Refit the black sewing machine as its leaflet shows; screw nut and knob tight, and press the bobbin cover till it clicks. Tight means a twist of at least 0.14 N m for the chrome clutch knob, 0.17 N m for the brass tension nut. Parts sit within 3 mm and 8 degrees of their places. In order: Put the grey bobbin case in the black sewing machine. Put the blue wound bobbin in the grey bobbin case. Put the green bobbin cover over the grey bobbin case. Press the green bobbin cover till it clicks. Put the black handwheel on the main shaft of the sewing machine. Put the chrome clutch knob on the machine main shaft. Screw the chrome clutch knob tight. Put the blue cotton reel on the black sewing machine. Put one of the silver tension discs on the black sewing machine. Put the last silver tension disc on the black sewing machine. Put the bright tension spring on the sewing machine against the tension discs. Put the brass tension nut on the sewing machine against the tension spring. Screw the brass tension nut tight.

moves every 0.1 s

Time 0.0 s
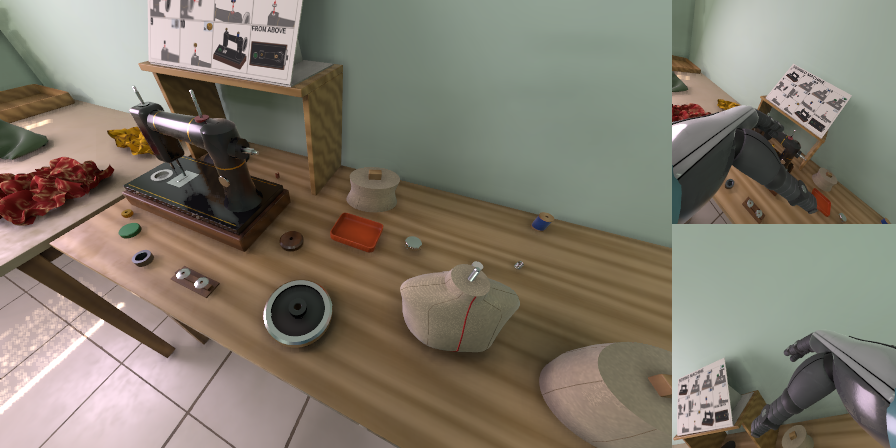C546 R554479304429528565563483576096t515488623i521606624m504606625e624522253 L414501285584538539543498410096t515512623i521394624m504394625e371546209 E509546

hold
E492500
E476500
E462500
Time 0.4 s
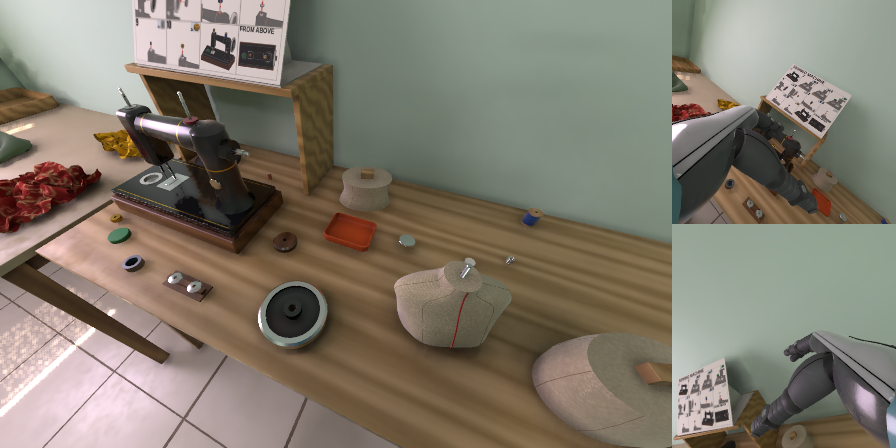C546 R550479307426528561559483579096t515488623i521606624m504606625e622522260 L411501280582538544548498412096t515512623i521394624m504394625e372546202 E506546

E463500
hold
hold
hold
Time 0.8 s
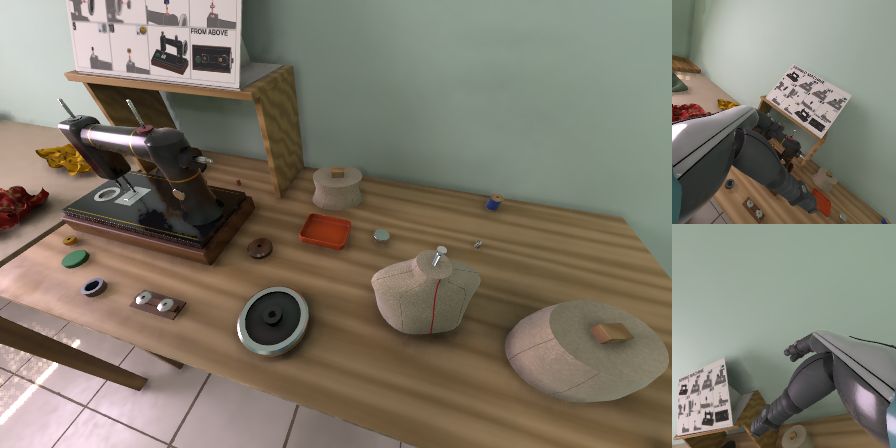C546 R542479312420528553550483585096t515488623i521606624m504606625e618522272 L407501271577538552557498418096t515512623i521394624m504394625e376546188 E500546

hold
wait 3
R500497499 L500498499e502495496
R500491498e494496505 L500492498e505487488
R500482496501500500500e489492508 L500483497501500500500e505477484
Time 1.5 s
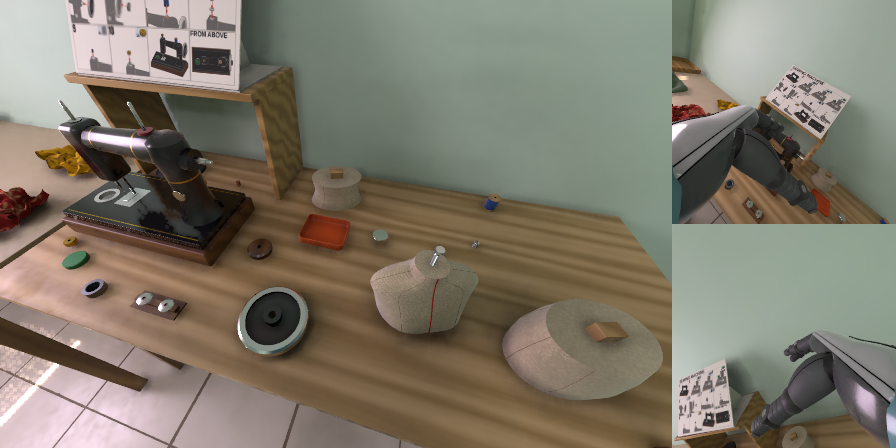C546 R542478312420528553550483585096t515488623i521606624m504606625e617522274 L407500271576538552557498418096t515512623i521394624m504394625e377545186 E500546

R500476497e488486506 L500476497e504469485
R500474498e489483503 L500474498e502468488
R500479500e492485501 L500479500e501473491
R499484501e494487500 L500483501e500478492
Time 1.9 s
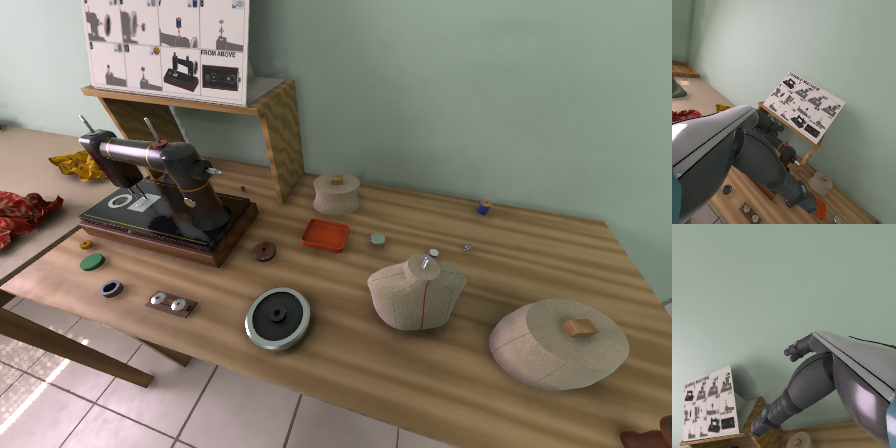C546 R542476316420528553550482585096t515488623i521606624m504606625e613525280 L407499275576538552557498418096t515512623i521394624m504394625e378541186 E500546

R500482500e494487499 L500482501e500477492
R500480500e493486499 L500480500e500475493
R500482502e494487499 L500482501e500476493
R500484502e493488500 L500483502e500476493
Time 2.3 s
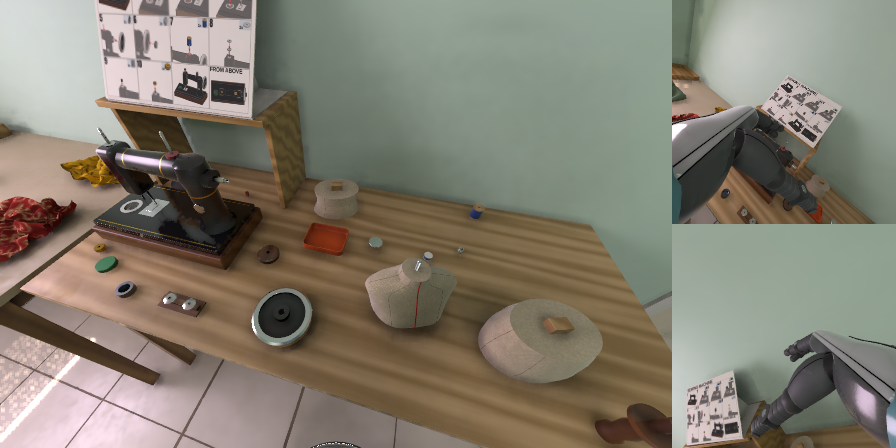C546 R542477320420528553550482585096t515488623i521606624m504606625e610526284 L407499278576538552557499418096t515512623i521394624m504394625e378538187 E500546

R500485502e492490501 L500485502e500476492
R500491503499500500500e493495501 L500490502e502479491
Re494500502 L500497502499500500500e502488493
R500501502
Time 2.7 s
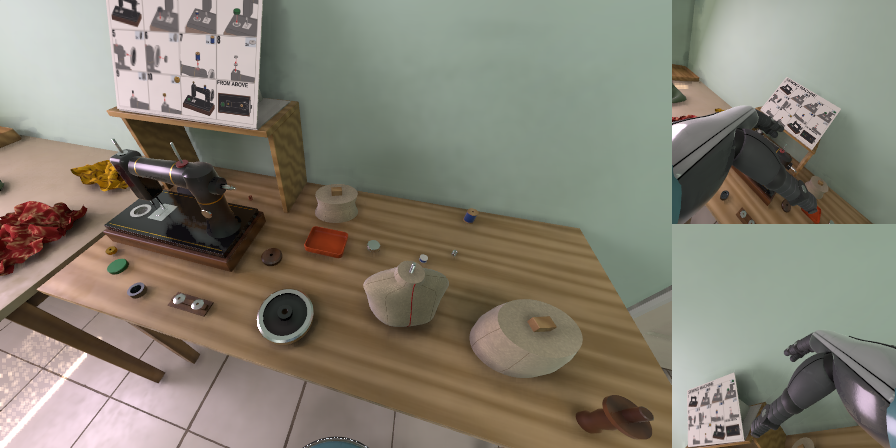C546 R542480324420528552550483585096t515488623i521606624m504606625e608532288 L407503283577538552557498418096t515512623i521394624m504394625e378538187 E500546

hold
hold
hold
hold
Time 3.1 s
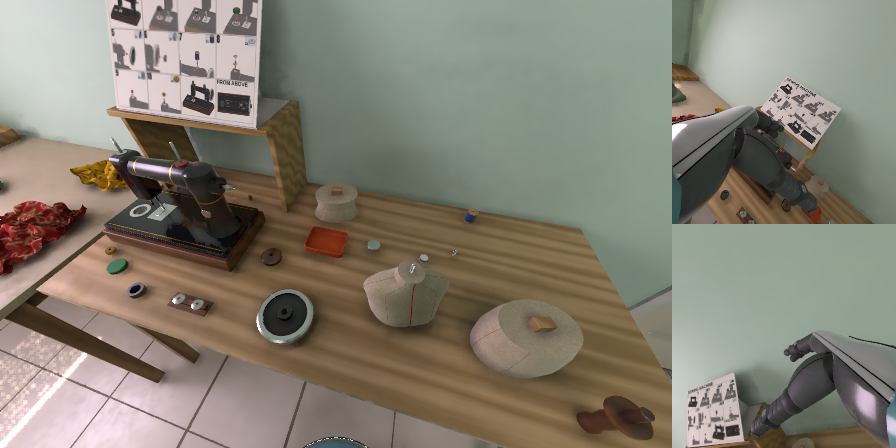C546 R542480324420528553550483585096t515488623i521606624m504606625e607531288 L407502283577538552557498418096t515512623i521394624m504394625e378537187 E500546

L500501502
R500500500 L500504506499500502500
L502509512498501505500e493499512
L504513518497503509500e488499521
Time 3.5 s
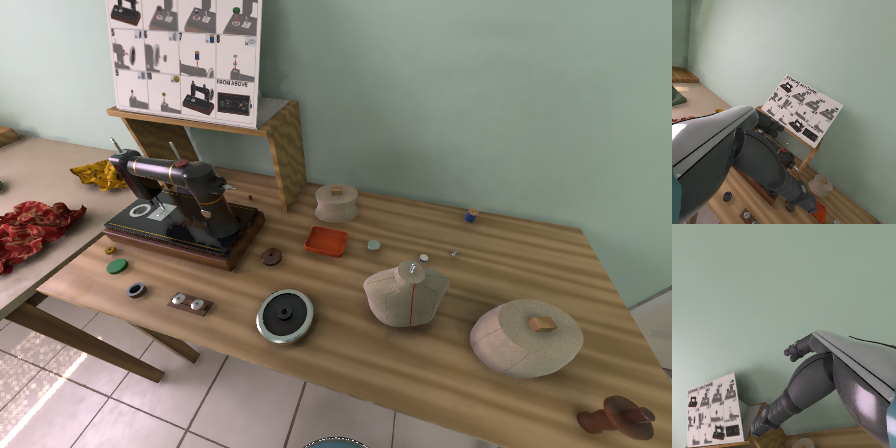C546 R542480324420528553550483585096t515488623i521606624m504606625e607531288 L407505286575543550556499417096t515512623i521394624m504394625e377537189 E500546

L505518525497504511500e486499527
L507523530496505514500e485497531
L511526535496505517500e484497537
L515529539497506519500e485497544
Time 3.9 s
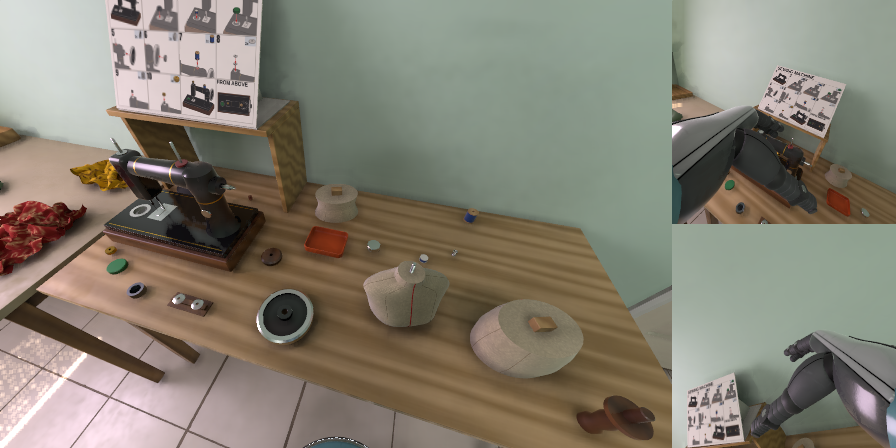C546 R542480324420528553550483585096t515488623i521606624m504606625e607531288 L411516299567561542549506413096t515512623i521394624m504394625e371536202 E500546

L519531541498508521500e487498550
L523531542499509522500e490499555
L528531542501510523500
L533530541503510523500
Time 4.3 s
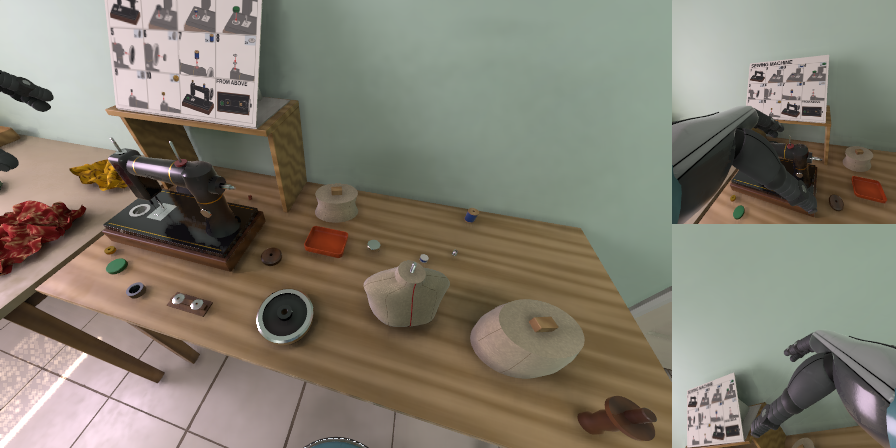C546 R542480324420528553550483585096t515488623i521606624m504606625e607531288 L419528314552578534535517408096t515512623i521394624m504394625e366535225 E500546

L538527539505511523500
L543524536508512522500e509506561
L547521532510512520500e514506557
L550517526511512518500
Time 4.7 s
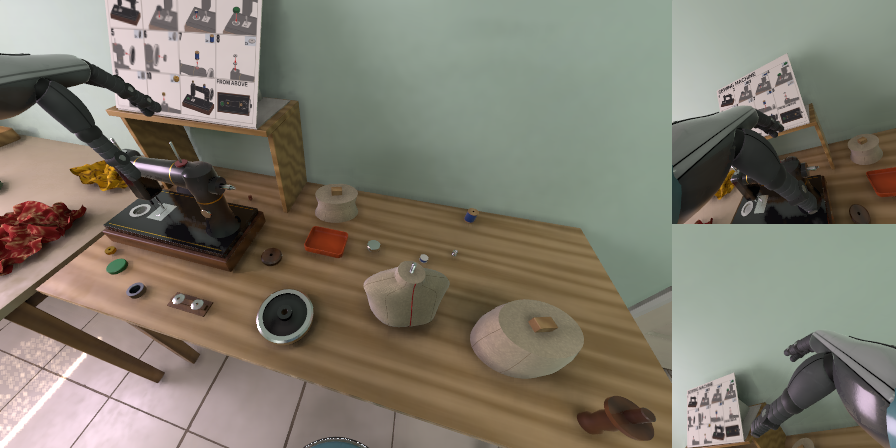C546 R542480324420528553550483585096t515488623i521606624m504606625e607531288 L438540331529589536508535407096t515512623i521394624m504394625e370538251 E500546

L551514521511511516500
L550509516512511513500
L548506511512510511500
L544504506511509508500e524512534
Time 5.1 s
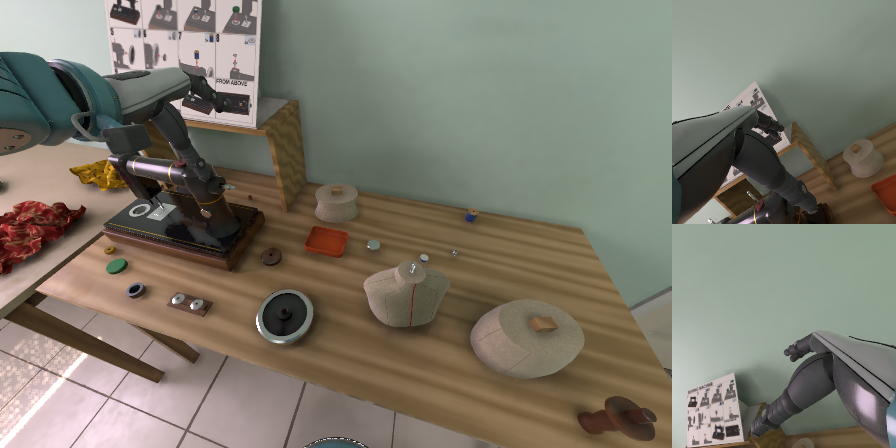C546 R542480324420528553550483585096t515488623i521606624m504606625e607531288 L458543338519586547486550414096t515512623i521394624m504394625e379541271 E500546

L539502503510508506500
L532501501509506504500
L524500500507505503500
L516499499504503502500
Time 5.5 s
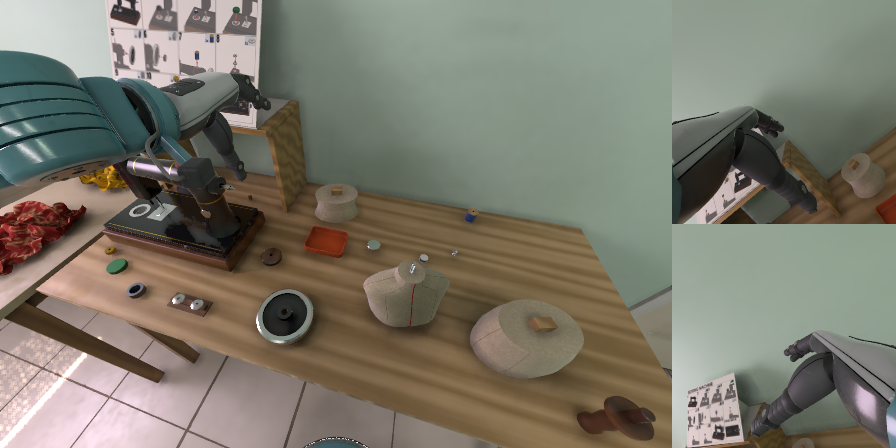C546 R542480324420528553550483585096t515488623i521606624m504606625e607531288 L470544338518582555477558422096t515512623i521394624m504394625e387545280 E500546

L508500499502502501500
L503500500
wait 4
Ri501500500m501500500
Ri502500500
Ri502500500m502500500
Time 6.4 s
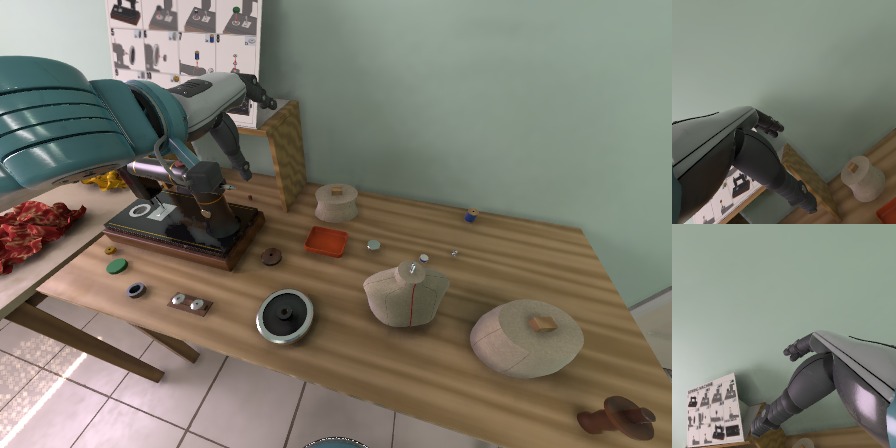C546 R542480324420528553550483585096t515488623i523605624m505606625e607531288 L472543338518581556475559423096t515512623i521394624m504394625e389545282 E500546

hold
hold
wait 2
R502516503499497495500t500502501i501495501m500498500
R505533507498495490500t500507501i501489501m500492500
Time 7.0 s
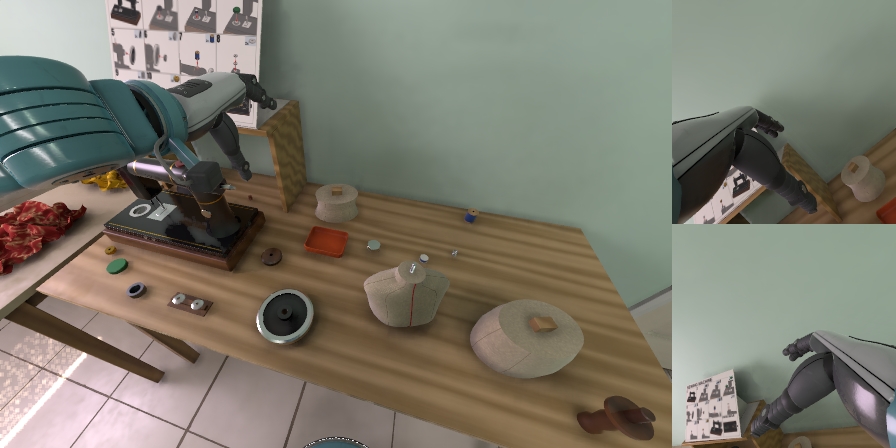C546 R542484325420532550547481586096t515489623i524602625m506605625e609533288 L472543338518581556475559423096t515512623i521394624m504394625e389545282 E500546

R508545511498493487500t500512501i500486501m500488500
R508549511498491485500t500513501i500488500m500488500
R508552511497491484500i500489500m500488500
R508553511497491484500t500505499i500489500m500488500
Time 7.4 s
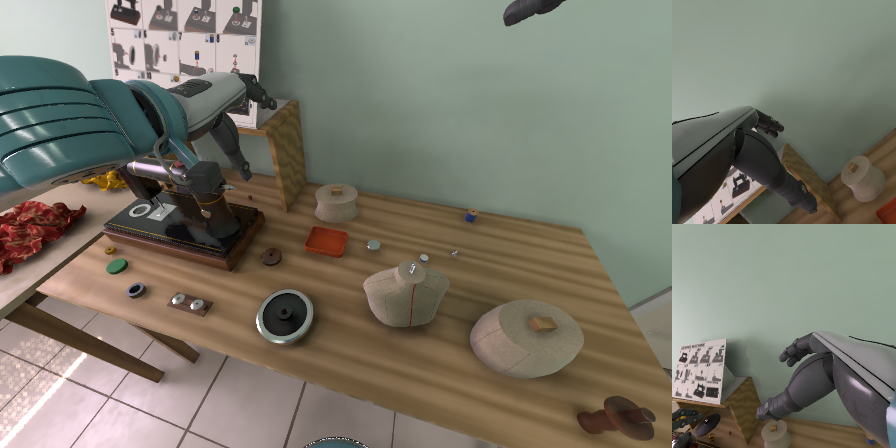C546 R545503328423548541534476591071t515503626i524587626m506591625e615546281 L472543338518581556475559423096t515512623i521394624m504394625e389545282 E500546

R508552511497491484500t500503498i500489500m500488500
R508552512497491483500t500508499i500489500m500488500
R508552512497492483500t500510500i500495500m500488500
R507553511497492484500t500511500i500495500m500495500
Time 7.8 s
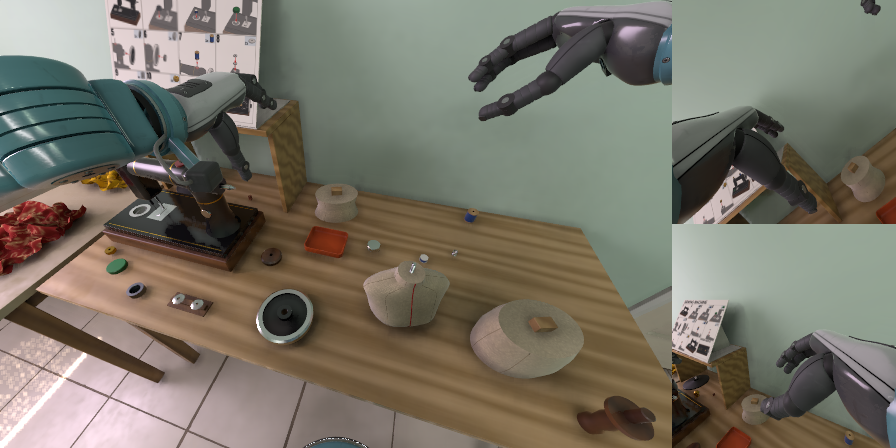C546 R549528333434570528513474596048t515512624i524575626m506574625e620556274 L472543338518581556475559423096t515512623i521394624m504394625e389545282 E500546

R507553511497491484500t500511500m500496500
R507553511497491484500t500502500i500496500
R507553512497492484500t501512498i499492498m500492498
R507553511498492484500t500503500i500500499m500499500
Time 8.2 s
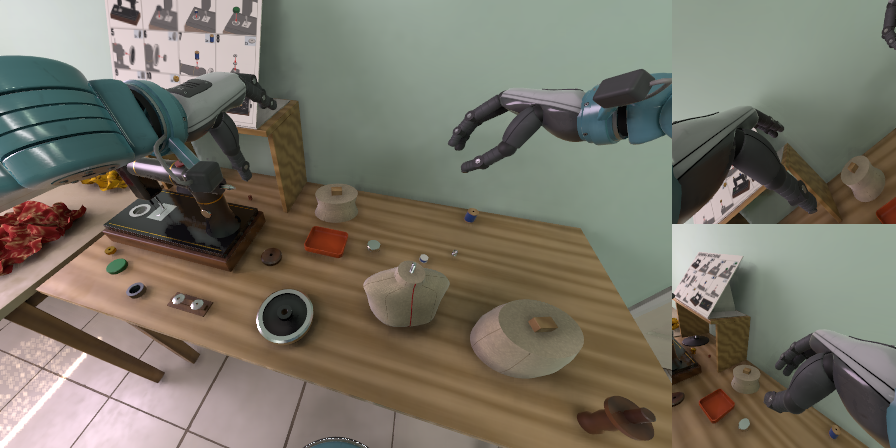C546 R553552338449584517495477597031t516522624i523568625m506569624e622562268 L472543338518581556475559423096t515512623i521394624m504394625e389545282 E500546

R507552511498491484500t500507499i500498499m500497499
R506553511497491484500t499498501i500504501m500503501
R506553511497492484500
R506554511497492483500
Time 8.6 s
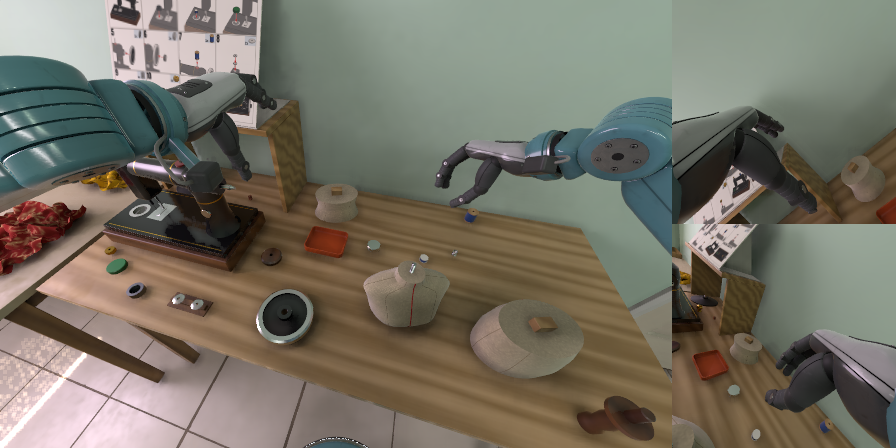C546 R556572341465593509480483597033t515522624i523571625m506571625e621566267 L472543338518581556475559423096t515512623i521394624m504394625e389545282 E500546

R506553511498491483500
R506553511498491484500
R506553510497492484500
R505552509497492484500
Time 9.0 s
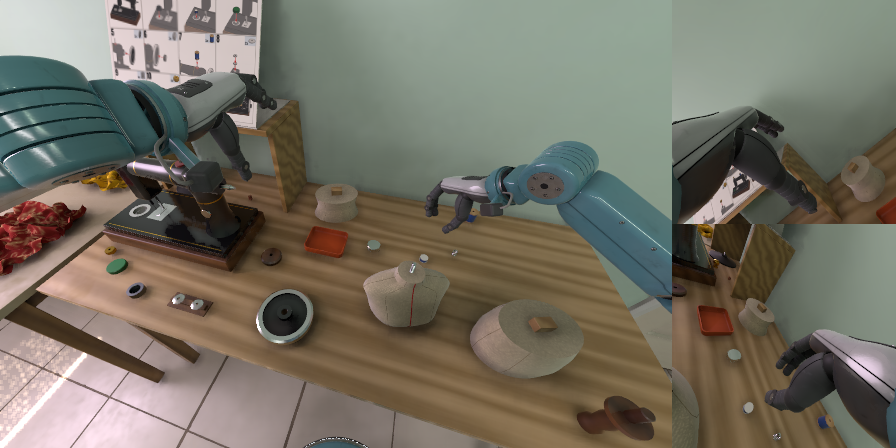C546 R559594346488599502465493593035t515521625i523571625m506571625e618571269 L472543338518581556475559423096t515512623i521394624m504394625e389545282 E500546

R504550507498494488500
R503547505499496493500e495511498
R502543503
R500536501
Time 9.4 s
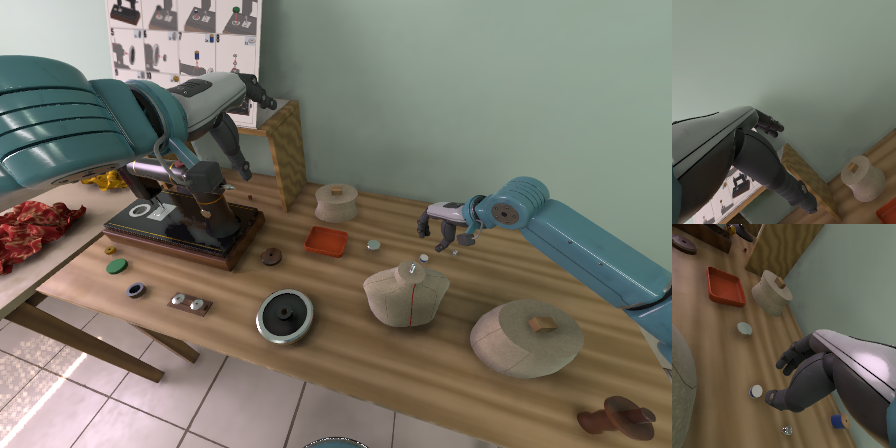C546 R561616348500600499458500591035t515521625i523572625m506571625e615576269 L472543338518581556475559423096t515512623i521394624m504394625e389545282 E500546

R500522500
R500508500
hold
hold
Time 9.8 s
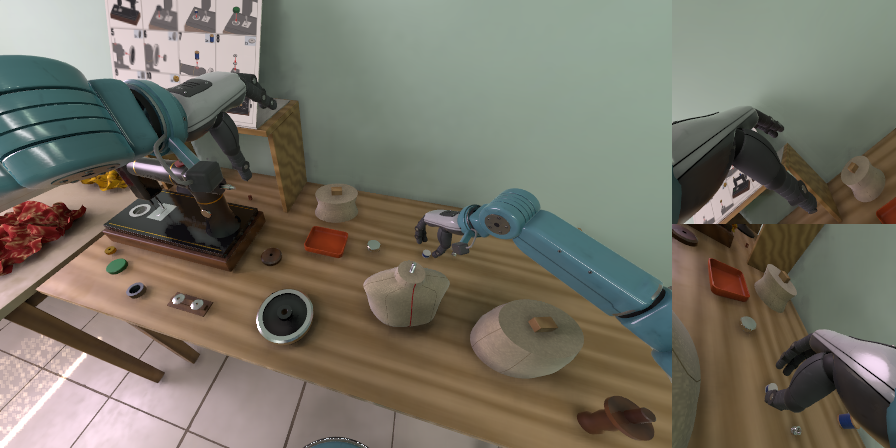C546 R561620348500600500459500591035t515521625i523572625m506571625e614578268 L472543338518581556475559423096t515512623i521394624m504394625e389545282 E500546

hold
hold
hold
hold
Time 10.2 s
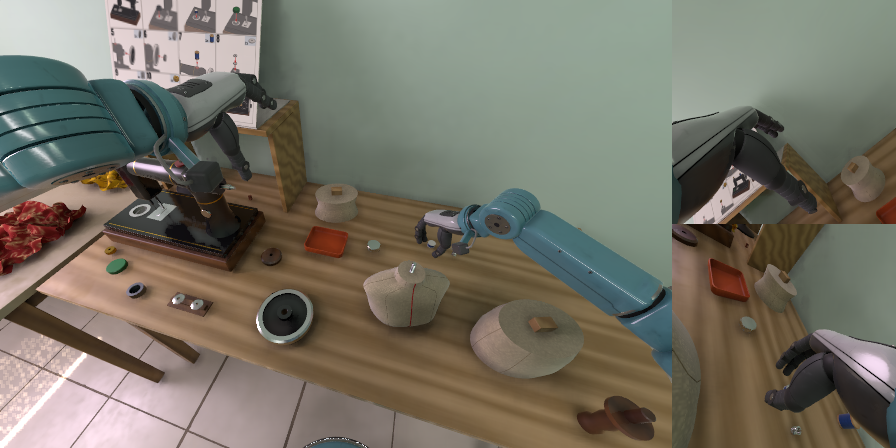C546 R561620348500600500459500591035t515521625i523572625m506571625e614578268 L472543338518581556475559423096t515512623i521394624m504394625e389545282 E500546

R505500506500507500500
R509500512500515500500
R510500515500518500500
R509500516500518500500
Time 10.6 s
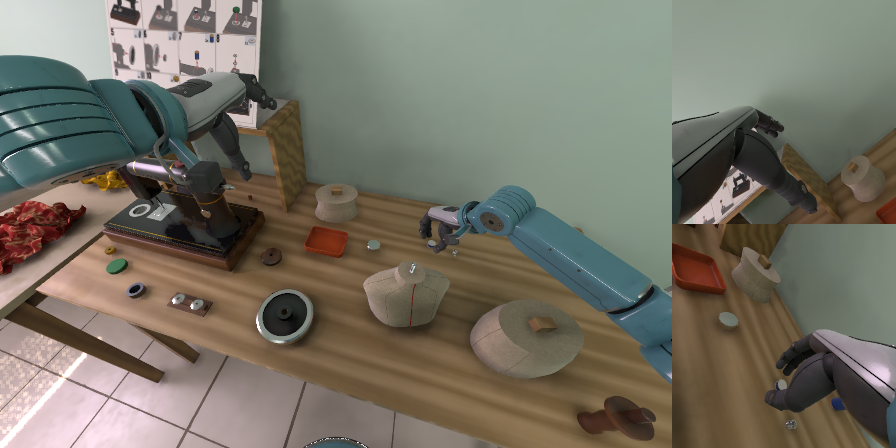C546 R564620352500600500474500597035t515521625i523572625m506571625e612579269 L472543338518581556475559423096t515512623i521394624m504394625e389545282 E500546

R510499516501518499500
R510500515501518499500
R510500515500518500500
R509500514500517500500
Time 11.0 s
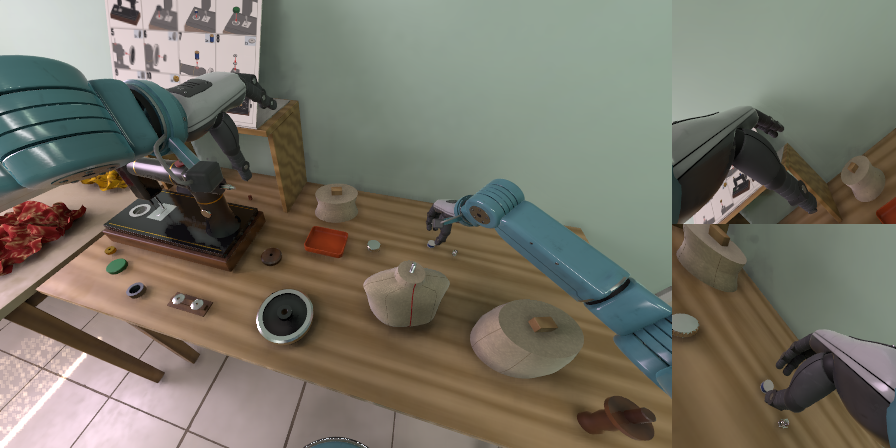C546 R568620359500600500504500600035t515521625i523572625m506571625e608581273 L472543338518581556475559423096t515512623i521394624m504394625e389545282 E500546

R506500509500510500500
R502500503
hold
hold
hold
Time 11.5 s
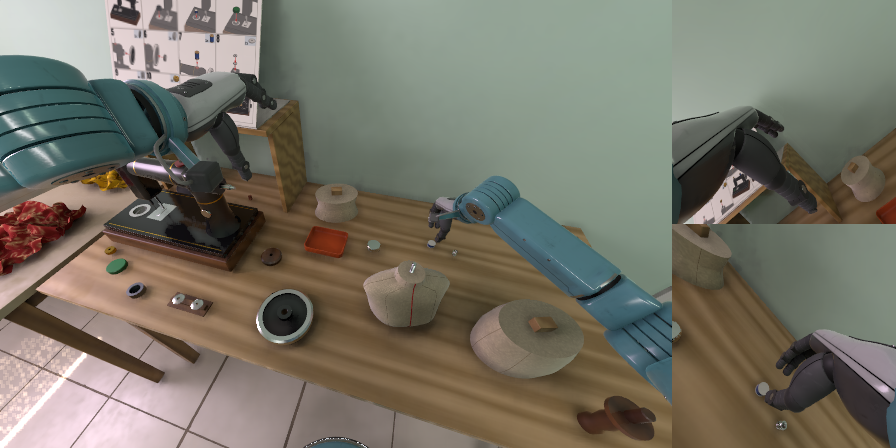C546 R569620361500600500509500600035t515521625i523572625m506571625e606581274 L472543338518581556475559423096t515512623i521394624m504394625e389545282 E500546

R501510499
R501518499
R501520499
R501517500500501500500
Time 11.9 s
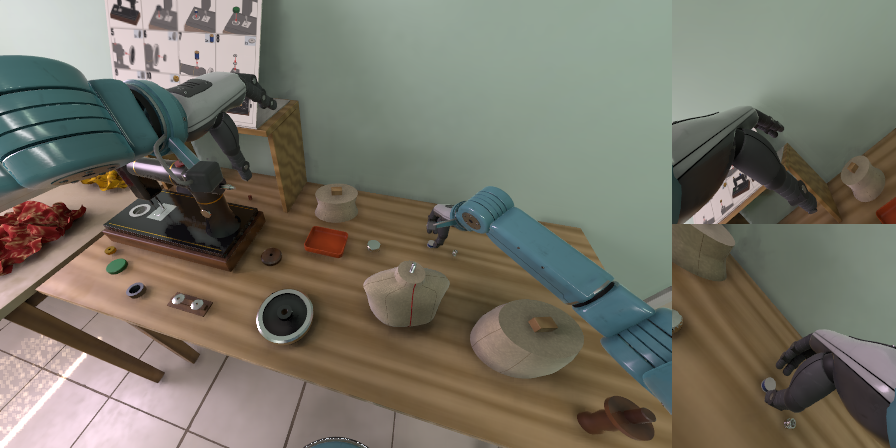C546 R570626360500600500509500600035t515521625i523572625m506571625e605583273 L472543338518581556475559423096t515512623i521394624m504394625e389545282 E500546

R500516500
R500515500
R500510499
hold
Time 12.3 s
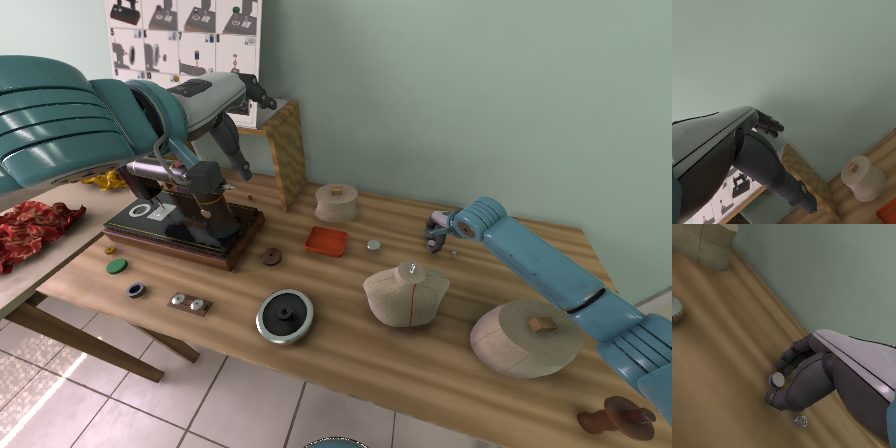C546 R570631360500600500510500600035t515521625i523572625m506571625e604585272 L472543338518581556475559423096t515512623i521394624m504394625e389545282 E500546

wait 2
Rt500507500i500495500m500494500
Rt500513500i500489500m500489500
Rt500509500i501491500m500492500
Rt500505498i500498499m500498499
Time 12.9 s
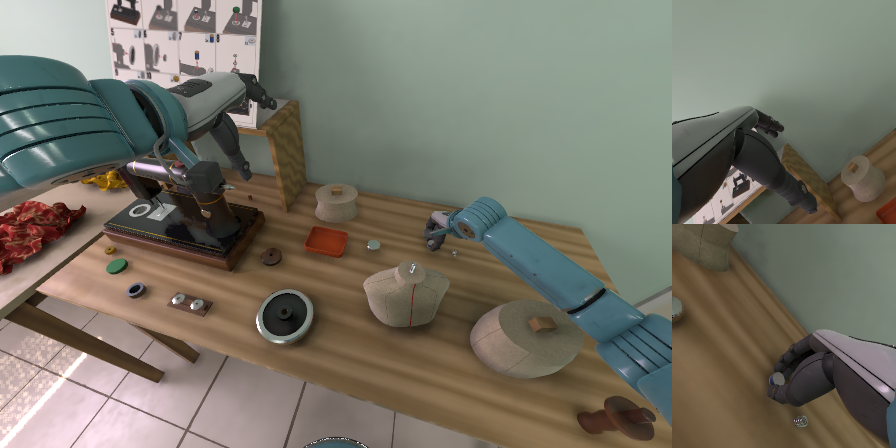C546 R570631360500600500510500600017t515531625i524563626m506563626e604585272 L472543338518581556475559423096t515512623i521394624m504394625e389545282 E500546

Rt501507498i500497499m500497499
Rm500497499
hold
Ri499497499
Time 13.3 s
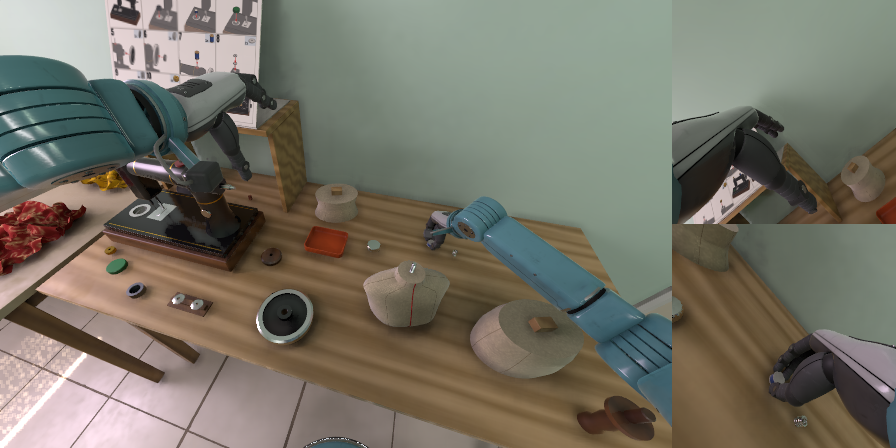C546 R570631360500600500510500600014t515533624i524563625m506562625e604585272 L472543338518581556475559423096t515512623i521394624m504394625e389545282 E500546

Ri499496499
hold
hold
R500486500
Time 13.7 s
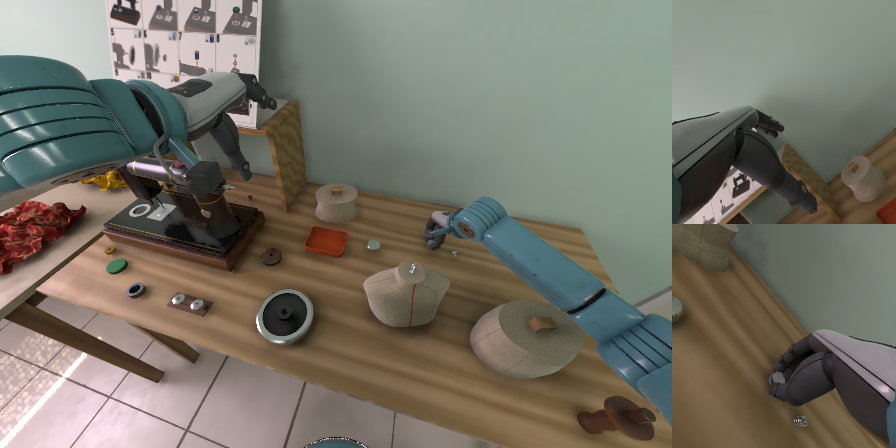C546 R570631360500600500510500600014t515533624i524563625m506562625e604585272 L472543338518581556475559423096t515512623i521394624m504394625e389545282 E500546

R500473500t500503499i500498499e507488504
R499465498502499500500
R498463495504497500500
R496457490507495500500m500499500
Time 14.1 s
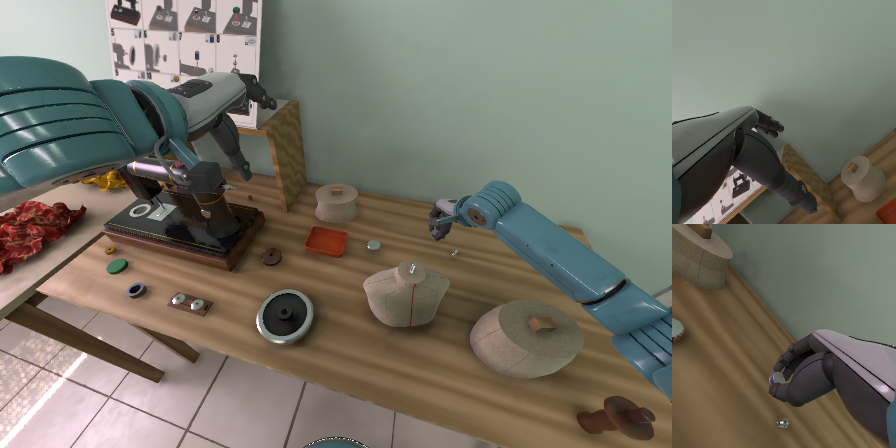C546 R569618359499600503508497600014t515533624i524563625m506561625e608581273 L472544338518581556475559423096t515512623i521394624m504394625e389545282 E500546

R496452487510494501500
R495449484511493501500
R494448483512492502500t501504499i499497500m500499499
R494448483512492502500t501505499m500498499
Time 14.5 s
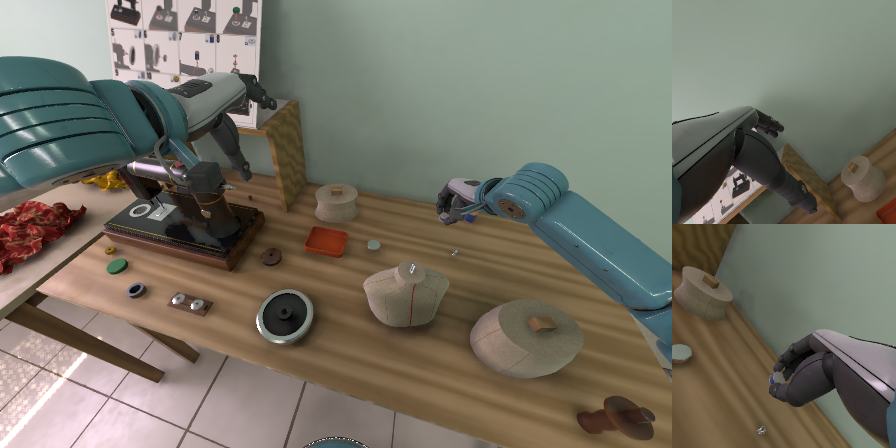C546 R567597354497598519498481598014t515533624i524563625m506561625e616576268 L472544338518581556475559423096t515512623i521394624m504394625e389545282 E500546

R495449484512492501500e518482490
R495449484512492501500
R494449484512492502500i499497499
R494449484512492502500
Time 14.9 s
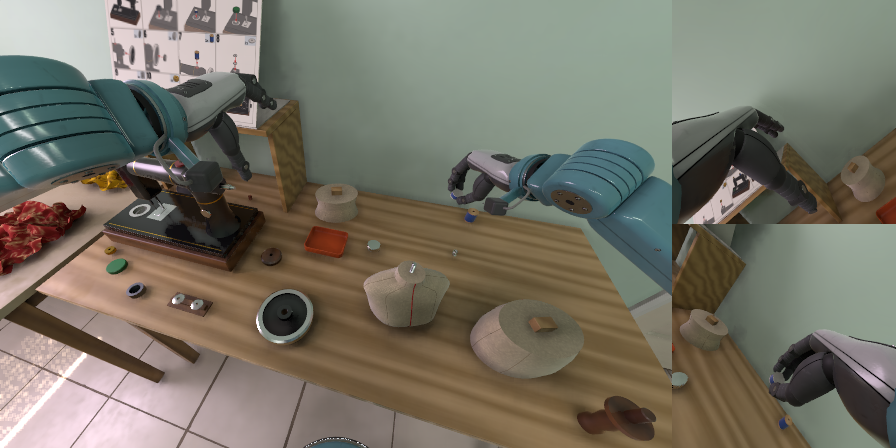C546 R564575347492593536488463592014t515533624i524563625m506562625e623568264 L472543338518581556475559423096t515512623i521394624m504394625e389545282 E500546

R494449484512492501500
R495449484512492501500
R495450484512492502500
R496456486510493502500
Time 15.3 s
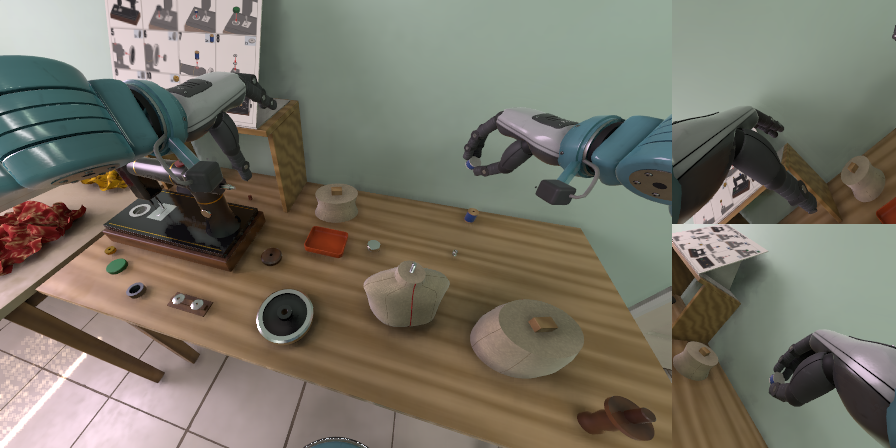C546 R562556342487586549480449584014t515533624i523563625m506562625e627562261 L472543338518581556475559423096t515512623i521394624m504394625e389545282 E500546

R496464489508495501500
R498479494505497500500
hold
hold
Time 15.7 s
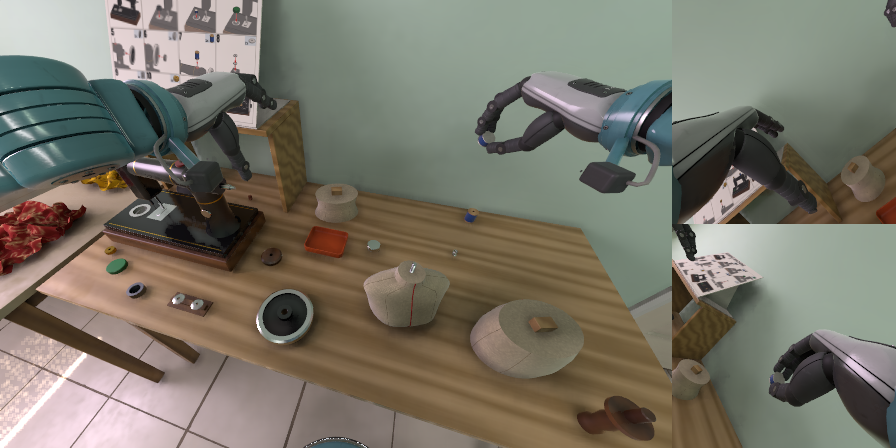C546 R561543338482581556475441577014t515533624i523563625m506562625e628559260 L472543338518581556475559423096t515512623i521394624m504394625e389545282 E500546

hold
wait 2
R500500500 B500504499
B501510497
B502518495
